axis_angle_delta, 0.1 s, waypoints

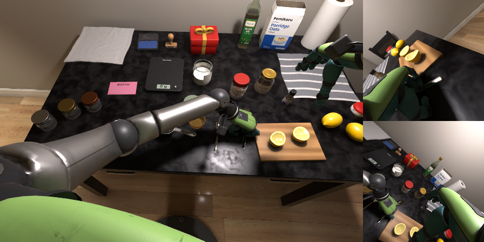R 531 -140 337, 0 0 -100, 92 39 0, 96, tips 15 -12 123, 21 106 124, 4 106 125, -13 107 122, -28 104 102. L 540 -62 -3, 2 -11 -99, -21 97 -11, 15, tips 17 -26 106, 17 -69 107, 6 -43 74, -10 -40 66, -21 -39 60. Camera 114 26 687, 49 20 -85, 37 -93 0

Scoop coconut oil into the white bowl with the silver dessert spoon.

right position: 0.0 0.0 0.0
left position: 0.0 0.6 0.0; rotation: 0.72 0.08 -0.69 5.1; gripper: 1.7; thumb: 0.0 0.0 0.0; index: 0.0 0.0 0.0; middle: 0.0 -0.1 0.0; ring: 0.0 -0.1 0.0; little: 0.0 0.0 0.0
